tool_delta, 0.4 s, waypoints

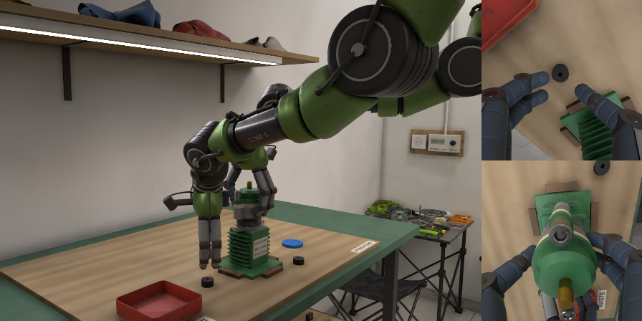R 17 219 918, -1 100 1, 77 1 -64, 49, tips 0 -32 144, 12 34 146, -12 33 146. L -64 295 819, 1 100 0, -18 0 98, 29, tips 0 24 145, 12 -22 147, -12 -22 147. Base. Camera 366, 0 12 99, 100 0 0

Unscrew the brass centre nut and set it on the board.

R500498489500500500485t500524493i500479495m500479495 L500500500t500500500i500500500m500500500 B500500500
